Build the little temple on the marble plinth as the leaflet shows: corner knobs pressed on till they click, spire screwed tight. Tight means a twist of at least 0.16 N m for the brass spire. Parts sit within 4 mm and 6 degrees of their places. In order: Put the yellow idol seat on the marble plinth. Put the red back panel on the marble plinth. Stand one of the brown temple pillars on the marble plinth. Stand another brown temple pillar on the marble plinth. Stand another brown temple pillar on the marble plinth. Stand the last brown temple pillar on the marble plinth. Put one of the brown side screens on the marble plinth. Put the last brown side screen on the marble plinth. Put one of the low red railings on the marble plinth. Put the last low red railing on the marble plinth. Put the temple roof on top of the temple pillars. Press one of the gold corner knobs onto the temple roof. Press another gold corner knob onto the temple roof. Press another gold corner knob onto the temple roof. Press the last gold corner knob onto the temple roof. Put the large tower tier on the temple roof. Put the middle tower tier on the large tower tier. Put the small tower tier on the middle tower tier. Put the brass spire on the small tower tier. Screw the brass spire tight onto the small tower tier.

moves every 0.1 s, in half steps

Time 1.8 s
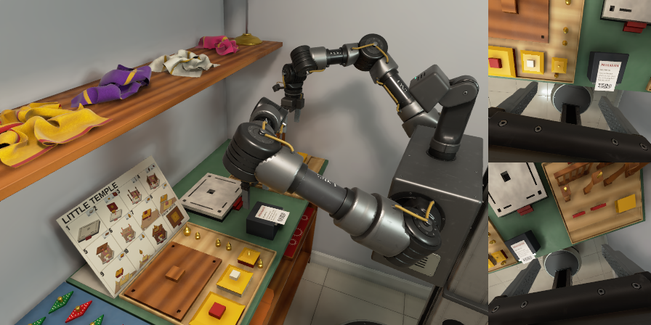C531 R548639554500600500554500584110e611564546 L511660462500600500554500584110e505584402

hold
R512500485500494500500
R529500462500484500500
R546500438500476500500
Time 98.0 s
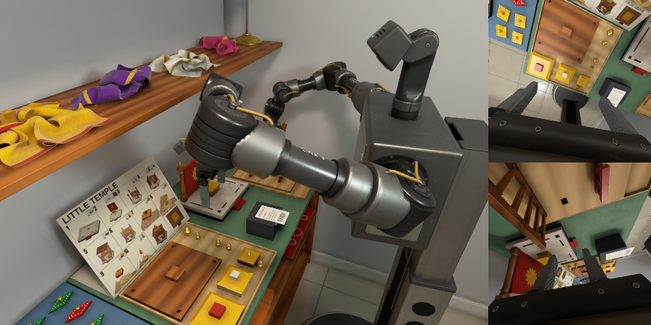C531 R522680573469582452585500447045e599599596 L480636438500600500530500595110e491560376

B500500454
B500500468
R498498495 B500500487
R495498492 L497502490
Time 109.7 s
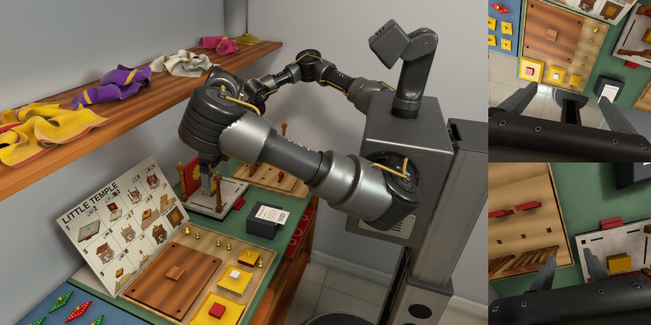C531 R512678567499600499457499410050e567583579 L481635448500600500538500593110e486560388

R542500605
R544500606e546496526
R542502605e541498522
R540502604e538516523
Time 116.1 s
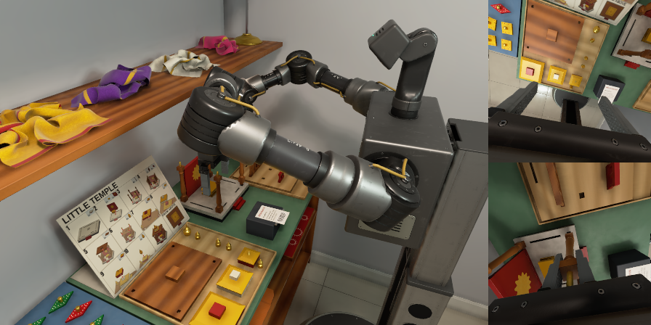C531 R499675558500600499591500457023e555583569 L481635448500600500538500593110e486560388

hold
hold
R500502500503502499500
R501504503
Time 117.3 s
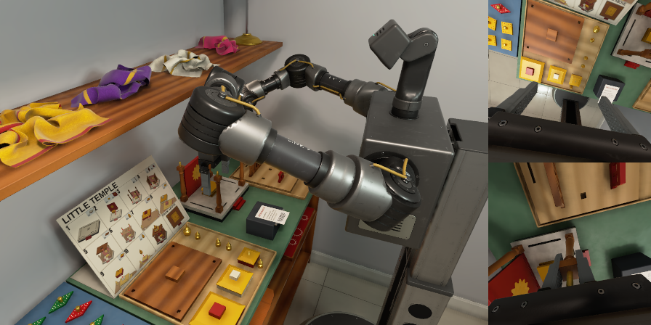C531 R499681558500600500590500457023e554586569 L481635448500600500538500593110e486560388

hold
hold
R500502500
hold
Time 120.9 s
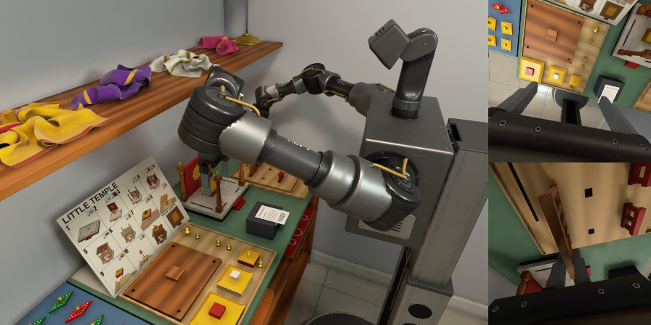C531 R512693585487595472590500457012e576599586 L481635448500600500538500593110e486560388

hold
hold
hold
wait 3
R500472500500502500500
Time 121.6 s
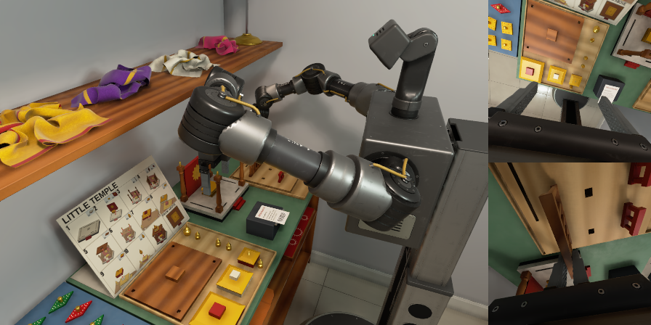C531 R512693585487595472590500457011e576599586 L481635448500600500538500593110e486560388

R498442499500504500500
R489426496500512500500
R479428488500522500500e508460501
R459440478500530500500e494468493
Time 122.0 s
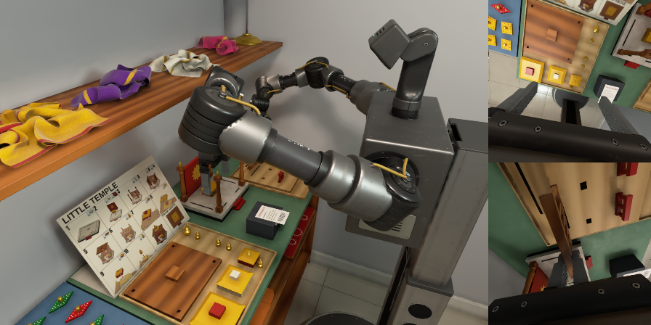C531 R511682585485595473588500452011e578592587 L481635448500600500538500593110e486560388

R442458472500534500500
R423478467500536500500
R413490466500536500500
R410500460500534500500
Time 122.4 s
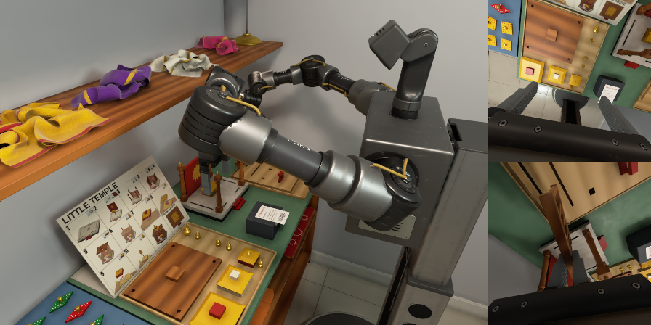C531 R495675578478595477571499430011e570590582 L481635448500600500538500593110e486560388

R417504454500532500500
R422504439502530501500
R427502426501528503500
R431500417501528503500
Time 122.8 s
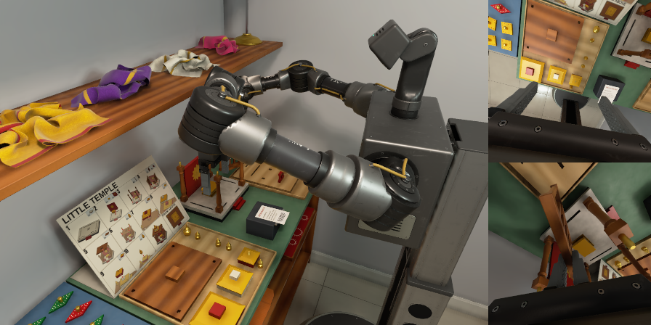C531 R479676566474595483554500416011e557593573 L481635448500600500538500593110e486560388

R434498414500528500500
R437496411500528500500
R440498409500526500500
R440498408500528500500
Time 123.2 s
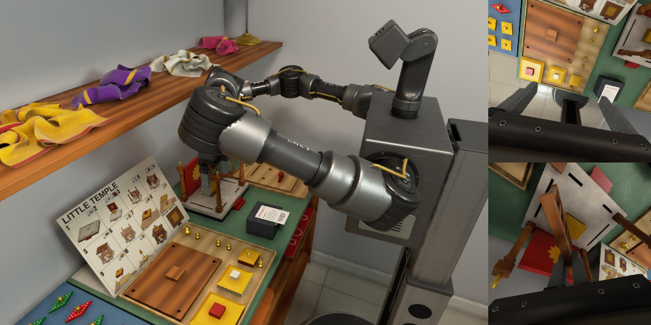C531 R466675548471595488536500407011e546595560 L481635448500600500538500593110e486560388

R440498409500530500500
R445500413502532501500
R450504417502534501500
R455508430499538502500
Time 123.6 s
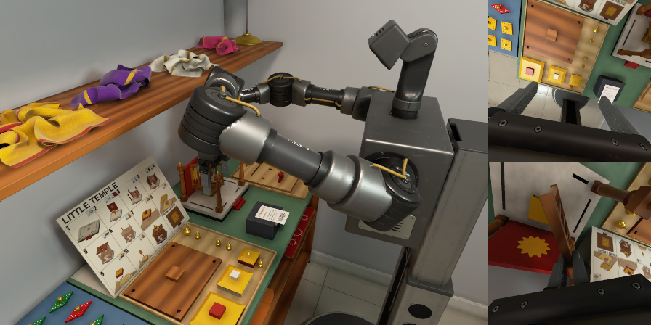C531 R454676529470595496514500401011e534597542 L481635448500600500538500593110e486560388

R463510444499538502500
R473514458500538500500
R482518468502538501500
R487520478502538501500
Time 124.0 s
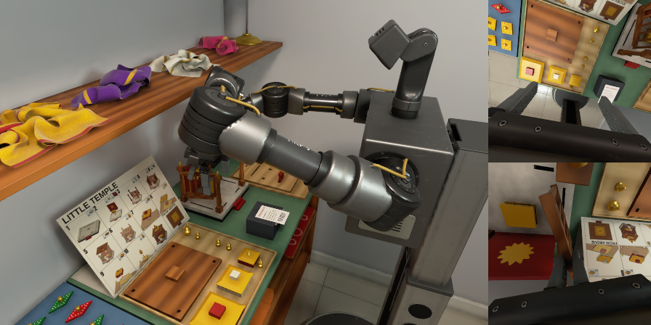C531 R448679520469595504486500401011e528601526 L481635448500600500538500593110e486560388

R492520486502538501500
R500524496500538500500
R503522503500534500500
R503514503500522500500
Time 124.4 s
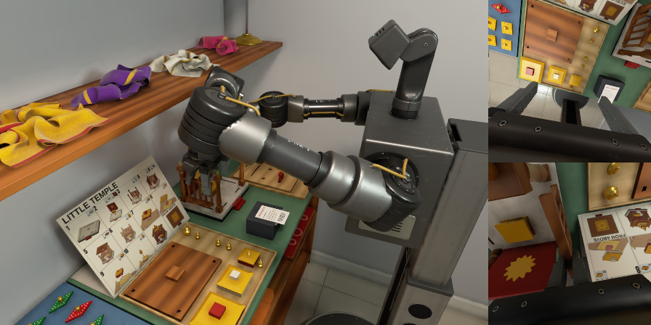C531 R447683518471595512460500408011e526606515 L481635448500600500538500593110e486560388

R502504501
hold
hold
hold
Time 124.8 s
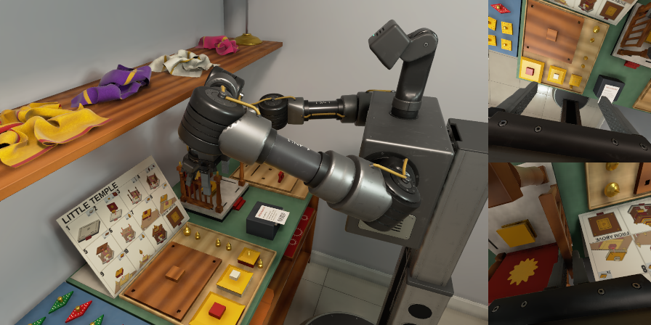C531 R447684518472595513457500410011e526606514 L481635448500600500538500593110e486560388

R505502510
R510506519
R513508524
R511508521498500499500
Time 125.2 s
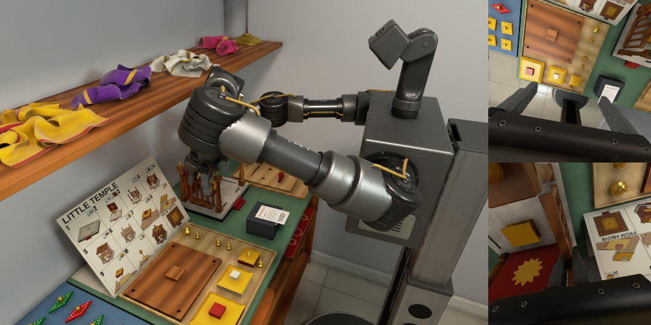C531 R449685521472595514457500410011e527606520 L481635448500600500538500593110e486560388

R508508514
R503508503
R501510498
R501512498
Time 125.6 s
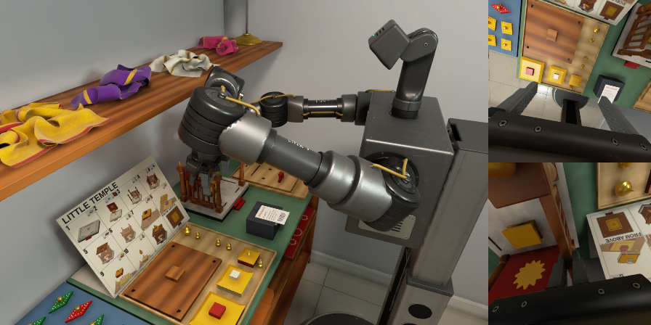C531 R449687523472595513457500410011e528607522 L481635448500600500538500593110e486560388

R502520501
R502524501
R502520501
hold
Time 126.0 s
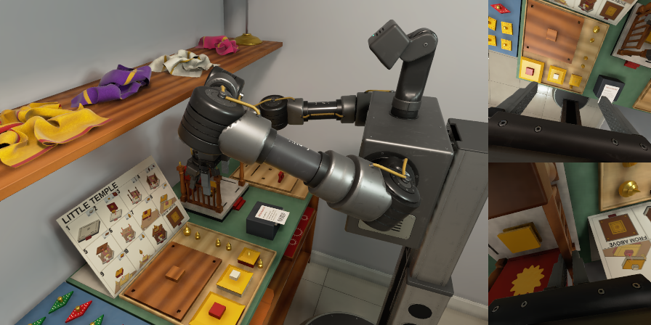C531 R449691523472595513457499410011e528610521 L481635448500600500538500593110e486560388

hold
hold
hold
hold
R503500499500500500523
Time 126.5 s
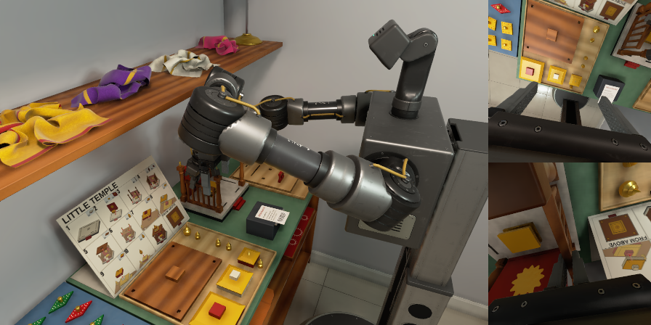C531 R449691523472595513457499410011e528610521 L481635448500600500538500593110e486560388

hold
hold
R500500500
hold
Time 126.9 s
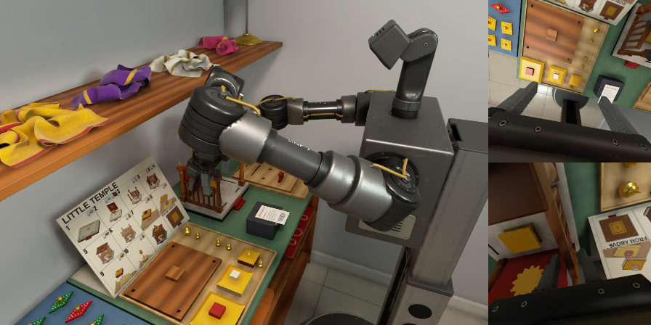C531 R450691523472595513457499410034e528610521 L481635448500600500538500593110e486560388

hold
hold
hold
R500472500
